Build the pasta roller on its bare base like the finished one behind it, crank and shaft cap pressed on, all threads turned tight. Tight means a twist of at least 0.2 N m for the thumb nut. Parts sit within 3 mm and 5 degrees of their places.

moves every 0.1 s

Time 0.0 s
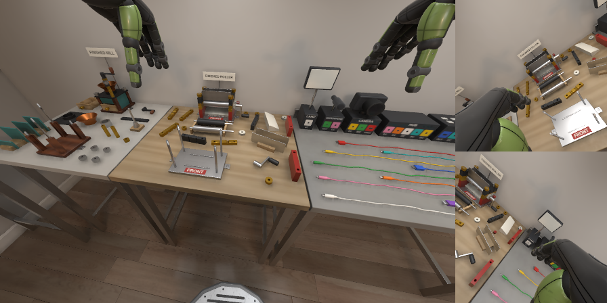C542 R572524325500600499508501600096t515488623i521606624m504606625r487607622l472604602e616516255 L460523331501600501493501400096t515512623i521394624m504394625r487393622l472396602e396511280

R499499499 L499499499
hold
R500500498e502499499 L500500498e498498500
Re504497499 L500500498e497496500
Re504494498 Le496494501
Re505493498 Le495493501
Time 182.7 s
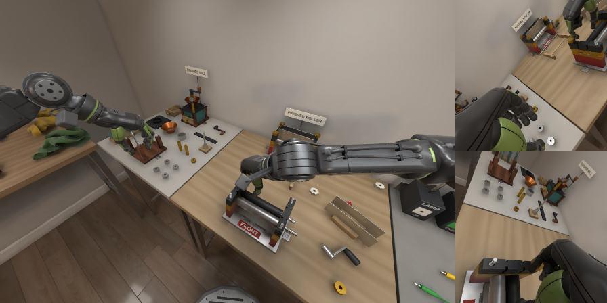C542 R515604321500600500457501590028t515514624i515572625m507544574r490540566l479539560e602547290 L430580340500600500419501442030t515476625i521431626m504431626r487431622l473429609e371549266

R496500512i501508501
R503500513i500509501
R508500512i499509500
R510500510i498509500
Ri498504500
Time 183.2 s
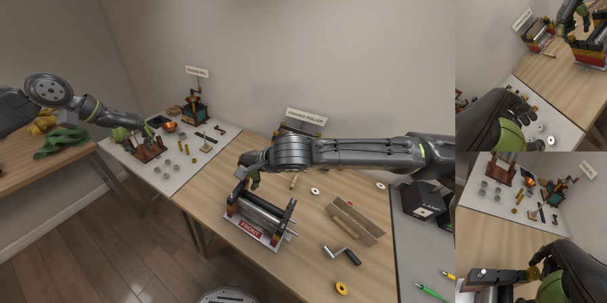C542 R515604326500600499456501590034t515515624i517584625m507544574r490540566l479539560e602547290 L430580340500600500419500442030t515476625i521431626m504431626r487431622l473429609e372549266

Ri498500500
Ri498498500
Ri498497500
Ri499496500
R502499499i500495500
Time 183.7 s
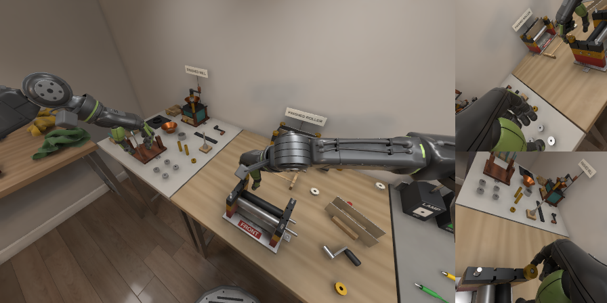C542 R515604327500600499457501590034t515514624i514584625m507544574r490540566l479539560e602547290 L430580340500600500419501442030t515476625i521431626m504431626r487431622l473429609e371549265

R504499498i500494500
R506499497i501494500
R507499497i501493500
R508500496i501492499
R507500495i501491499
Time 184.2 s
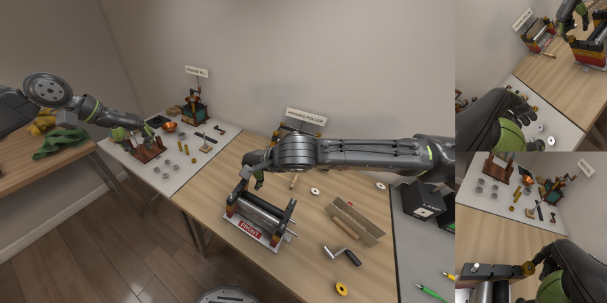C542 R518604326500600500457500590035t515514624i514584626m507544574r490540566l479539560e604548287 L430580339500600500419500442030t515476625i521431626m504431626r487431622l473429609e371549265

R507500495i501489499
R506499494i501488499
R504499492
R501499491i502490500
R499499491
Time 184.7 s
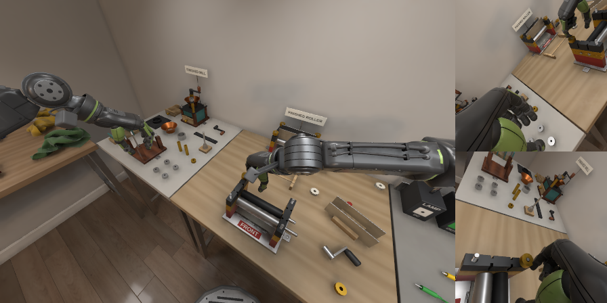C542 R520604324500600499457501590030t515514624i514576625m507544574r490540566l479539560e606548286 L430580339500600500419500442030t515476625i521431626m504431626r487431622l473429609e371549265

R498499492
R496499493i502498500
R495500494i502501500e495496503
R494500494i502503501
R493500495i501506501
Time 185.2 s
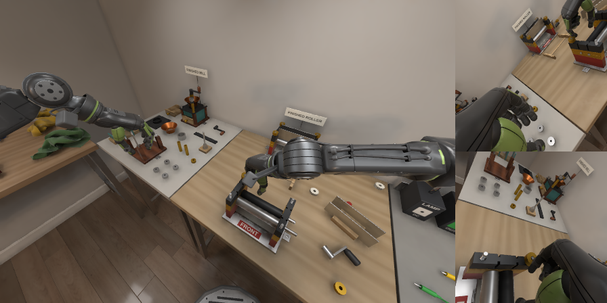C542 R519604322500600500457501590027t515515624i516571624m507544574r490540566l479539560e605547287 L430580340500600500419500442030t515476625i521431626m504431626r487431622l473429609e371549265

R493500497i501508501
R492500498i501510501
R492500499i501512501
R493500501i500514501
R493500503i500515501
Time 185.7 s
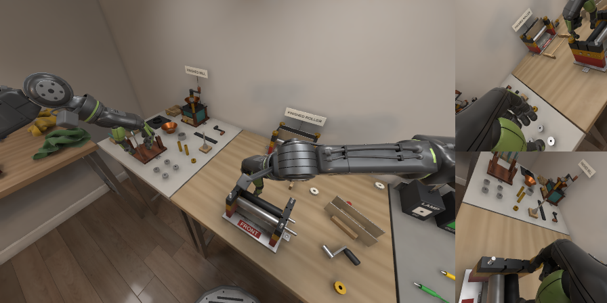C542 R516604321500600499457501590027t515515624i516570625m507544574r490540566l479539560e602547289 L430580340500600500419500442030t515476625i521431626m504431626r487431622l473429609e371549266

R493500505i499517501
R495500507i499519501
R499500508i498519500
R503499508i498516499
R505499509i497517499
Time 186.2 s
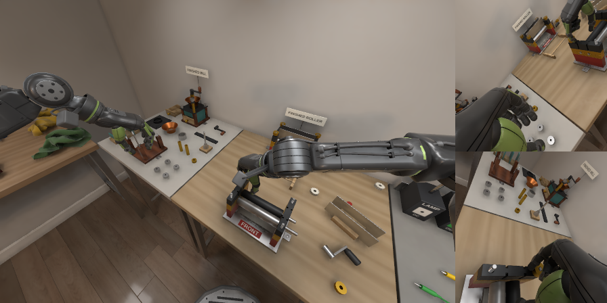C542 R514604323500600499456501590030t515515624i517576626m507544574r490540566l479539560e601547291 L430580340500600500419501442030t515476625i521431626m504431626r487431622l473429609e372549266

R506499510
R501500500500500500500i497518499
Ri496519499
Ri496514498
Ri498497500
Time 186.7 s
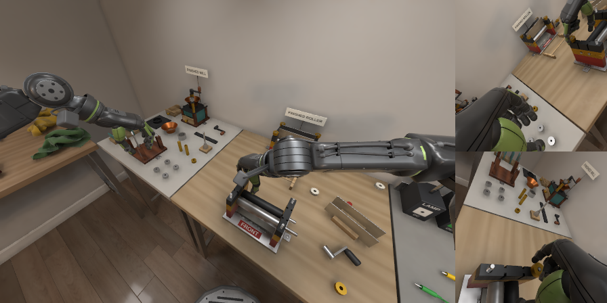C542 R514604323500600499455501589039t515514624i514594625m507544574r490540566l479539560e601547290 L430580340500600500419500442030t515476625i521431626m504431626r487431622l473429609e371549265

Ri500488501
Ri501487501
R500498498t500503500i501499500
R499499505i501497500m500500499l500500499
R497499512t501507499i501493500m500500497r500500498l500500498
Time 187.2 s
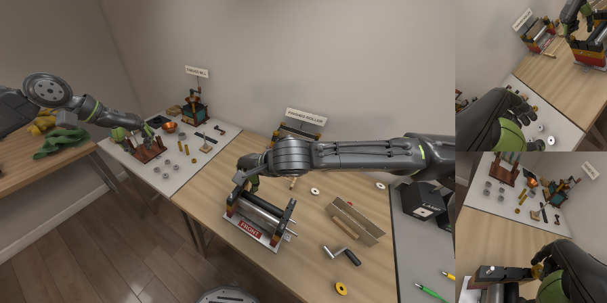C542 R513604324500600499455501589034t515516624i515587625m507544574r490540566l478539560e601547290 L430580340500600500419501442030t515476625i521431626m504431626r487431622l473429609e371549265

R500499515t501510499i501488500r500500497l501500497
R505499514t501511499i501488500m500500497r500500497l501501497
R505499507t500497501i500495500m500500502r500500502l500500502
Rt499493501r500500502l500500502
hold
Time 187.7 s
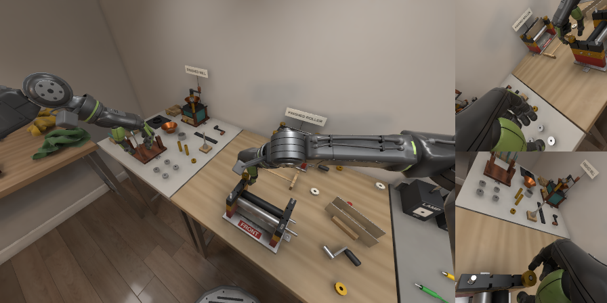C542 R514604329500600499455501589023t515521624i516575625m507544573r490540565l479539559e600548291 L430580340500600500419500442030t515476625i521431626m504431626r487431622l473429609e371549265

R501499499r500500501l500500501
R501499500
R500499502501501500500
R500499504501502500500 L501499499
R500499503
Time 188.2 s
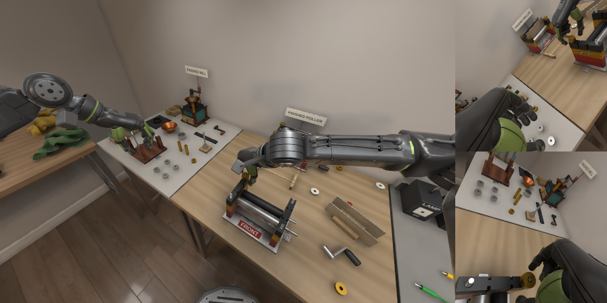C542 R513604331500600499457501590027t515518625i515576625m507544574r490540566l478539560e599548291 L430580340500600500419500442030t515476625i521431626m504431626r487431622l473429609e371549265

hold
hold
R501498499
Rt500506500i500495500
R501499499
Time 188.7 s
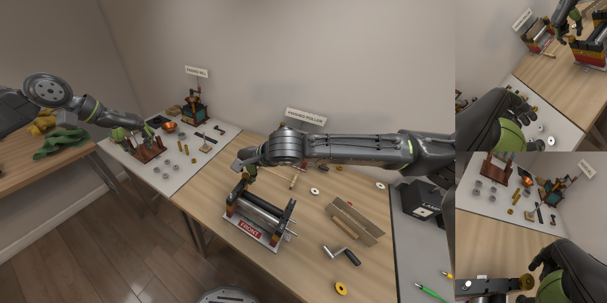C542 R513604331500600500457500590023t515520625i515573625m507544574r490540566l478539560e599548291 L430580340500600500419500442030t515476625i521431626m504431626r487431622l473429609e371549265

R501499498t500506500i500495500
Rt500505500i500495500
Rt500504500i500495500
Rt500505500i500495500
Rt500505500i500495500
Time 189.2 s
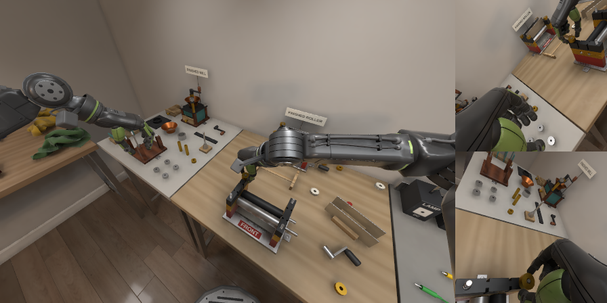C542 R513604331500600500457500590012t515528625i516566626m507544574r490540566l478539560e599548291 L430580340500600500419500442030t515476625i521431626m504431626r487431622l473429609e371549265

Rt500505500i500495500
R501499499500501500500t500500499i500499500
R501499498500507500500t501509497i501491497m500500499r500501499l501500499
R500500498500513500500t501517494i502483494m500500497r500500497l501500497
R500500499500515500500t502523492i503476491e489496507
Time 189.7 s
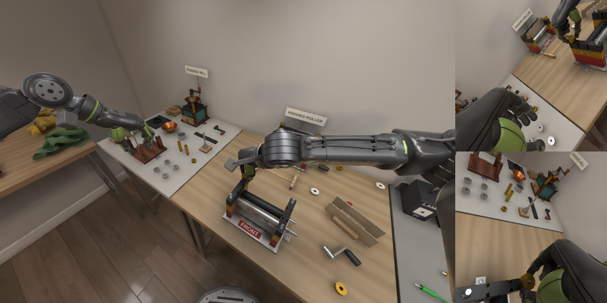C542 R513604331500600499469501595009t513530624i515564625m507544572r490540564l479539558e597548293 L430580340500600500419500442030t515476625i521431626m504431626r487431622l473429609e371549265

R501499499500516500500m500500497r500500497
R502499499500516500500t506522493i504478492m500500497r500500497l500500498
R502499499500516500500m500500497r500500497l501500498
R502499498500517500500t509523492m500500497r500500497l501501498
R502499498500515500500m500500497r500500497l500501498
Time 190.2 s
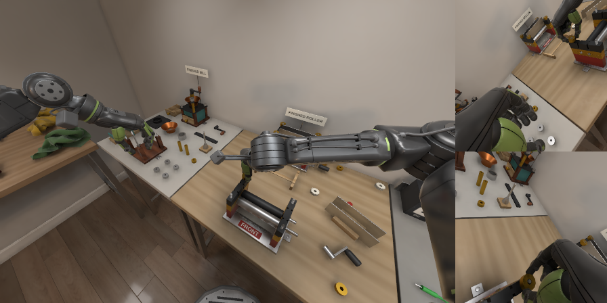C542 R513604331500600500498500600008t510531624i517564625m507544568r491540560l479540555e591547296 L430580340500600500419500442030t515476625i521431626m504431626r487431622l473429609e371549265

R502499498500509499500
R502499498500504499500t511523493m500500497r500501497l500500498
hold
Rt512523492m500500497l500501498
R502499498500501500500
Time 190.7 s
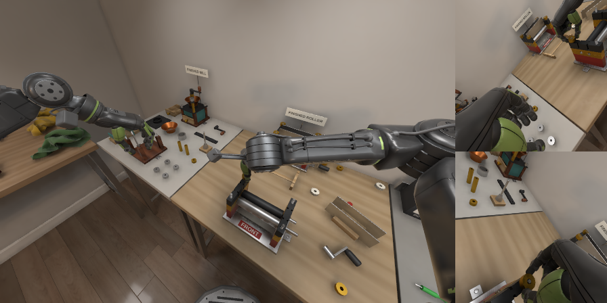C542 R513604331501600500504500600008t511531624i517564625m507544564r491541557l479541552e589546297 L430580339500600500419500442030t515476625i521431626m504431626r487431622l473429609e371549265

R501499499500505500500m500501499r499501499
R500499499500510500500
R500499499500512500500e486498506
R500499499500511500500t513523492r500502499
R501499499500507500500
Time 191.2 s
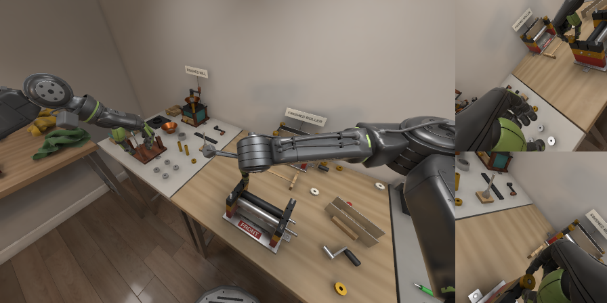C542 R513604331501600500520500598009t510530624i517564625m507545563r490542556l478541551e584546299 L430580340500600500419500442030t515476625i521431626m504431626r487431622l473429609e371549265

hold
hold
R501499499500508500500t515524491l500501500
R501499499500514500500
R501499499500510500500
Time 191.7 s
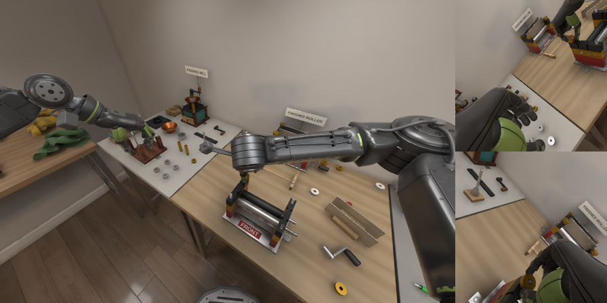C542 R513604331500600500532500595007t518532624i517563625m507545563r490543556l478542551e582547301 L430581340500600500419500442030t515476625i521431626m504431626r487431622l473429609e371549265

hold
Rt503520493
Rt494510497i503478491
R501498497500500500500t490505499i502481492
hold
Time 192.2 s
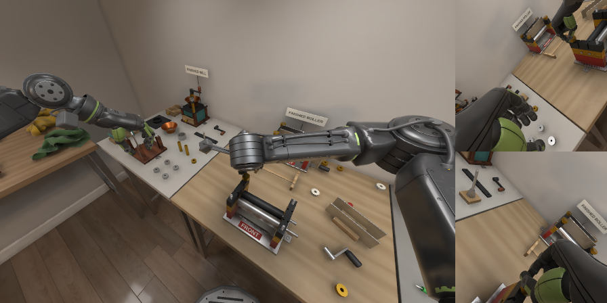C543 R512604332500600500534500594000t525550618i516557624m507545563r490543556l478542551e581547300 L430580339500600500419500442030t515476625i521431626m504431626r487431622l473429609e371549264

R502499495t492504499i503482493
Rt493504499
Ri503481493
Rt493503499i503482493
R504500493t492493502i502492496m500500502r500498502l500499501
R504500492t491479505i500507500m499499507r500498506l501498505
R504500492t490471506i499515501m499497508r500497508
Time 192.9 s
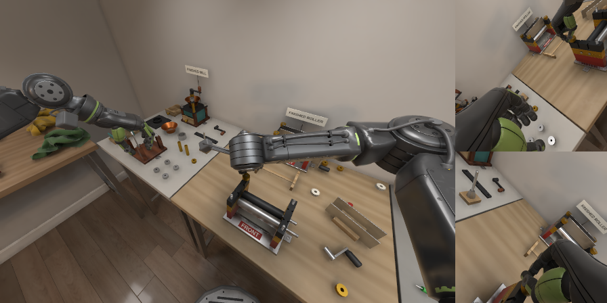C543 R513604331500600500534500594000t525551617i516558624m507545565r490541558l478541553e581547300 L430581339500600500419500442030t515476625i521431626m504431626r487431622l473429609e372549264

Rt488467507i498516501m499499508r500499508l500499503
Rt486465506m500500505l500500502
R504503494498499499500t484464505i500504500m500500502r500500502
Rt492484500i500499500m500500502r500500501l500500502
Rt500503500i500499500
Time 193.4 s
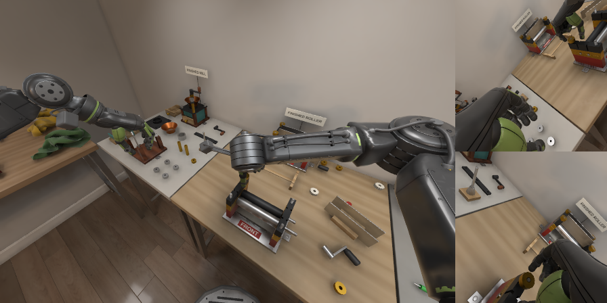C542 R513604331500600499534501594033t511510624i515573625m506543574r490540566l478540557e581547301 L430580340500600500419500442030t515476625i521431626m504431626r487431622l473429609e371549266

Rt504510500i500499500m500501501l500500502
Rt504510500
hold
R501495499l501499501
R500485500
